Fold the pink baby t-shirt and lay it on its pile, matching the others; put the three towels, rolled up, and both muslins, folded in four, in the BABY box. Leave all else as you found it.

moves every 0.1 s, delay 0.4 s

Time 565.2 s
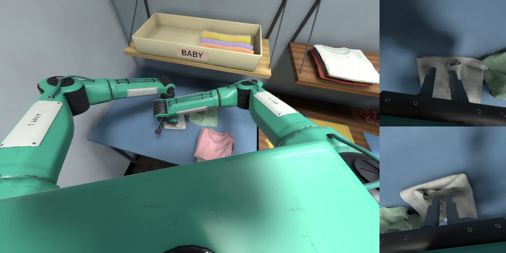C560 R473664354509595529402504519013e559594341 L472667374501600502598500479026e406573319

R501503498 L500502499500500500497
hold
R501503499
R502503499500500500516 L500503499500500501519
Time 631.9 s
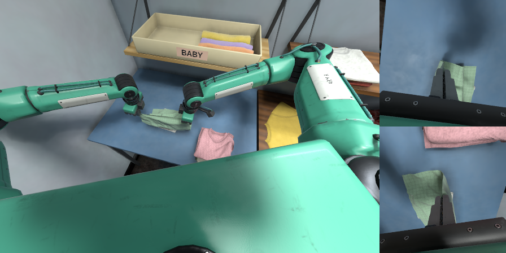C560 R495640342485598510481507402002e593562344 L432641352485598510520493598002e366563295

R507517520495500502500 L506517520496500501500
R506517519496500502500 L506517519496500501500
R505517517497500501500 L505516517496499501500
R504515514497500501500 L504515515497499501500
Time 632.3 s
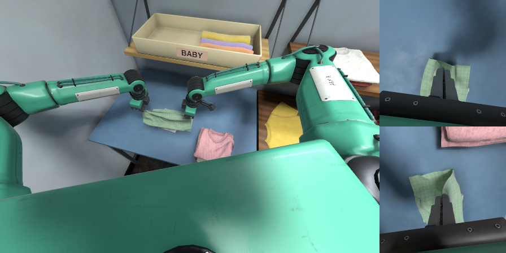C560 R498644351484599505481502402002e596564343 L434646361483599505519499598002e374564303

R503515513497499501500 L504515513498500501500
R503514512498499501500 L504514512498500501500
R503514510498500500500 L503514510498500501500
R503514509498500500500 L503514509499500501500
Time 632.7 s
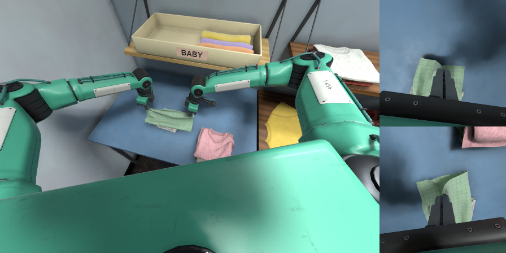C560 R501652360482598499481495402002e597568341 L437653369482598498518506598002e383569309

R503512507e494506501 L502512508
R502507503 L501508504500500500500
hold
R500499499 L500498498500500500500
